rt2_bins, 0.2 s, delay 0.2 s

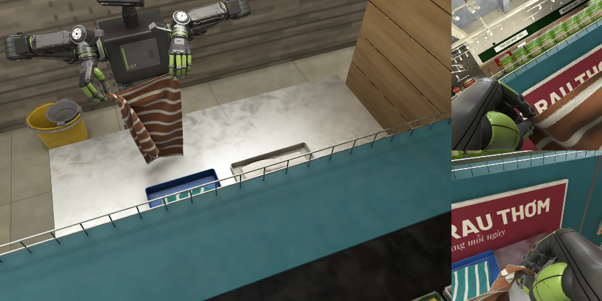R 503 -170 1263, 46 44 -77, 74 -67 6, 0, tips 16 46 121, 21 61 125, 4 59 125, -13 54 122, -28 56 110. L 487 75 1265, 54 -28 -79, -80 14 -59, 0, tips 16 -50 120, 25 -55 126, 3 -50 123, -12 -48 122, -28 -50 110. Base. Camera 1592 -105 2164, -61 20 -77, 34 94 -2

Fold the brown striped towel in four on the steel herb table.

0 128 132 119 131 127 129 255 128 128 128 128 128 128 128 128 128 128 128 128 128 128 128 129 125 135 130 124 128 255 128 128 128 128 128 128 128 128 128 128 128 128 128 128 128 128 128 128
